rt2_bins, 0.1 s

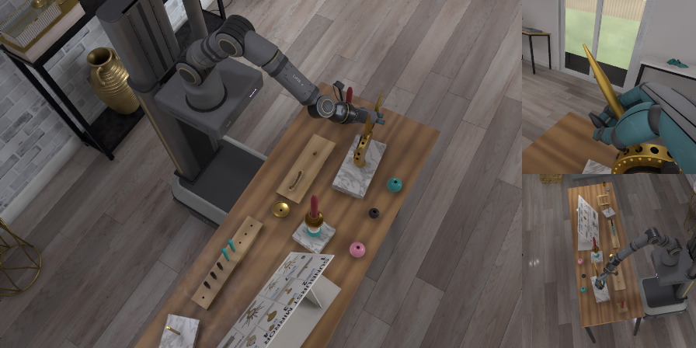R 612 173 942, 9 60 -79, 99 6 16, 8, tips 13 31 105, 18 52 106, 3 52 105. Base. Camera 851 -629 2103, -33 34 -88, 83 55 -10

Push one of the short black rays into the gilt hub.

0 128 128 128 128 128 128 255 129 126 128 128 128 128 128 128 128 128 128 128
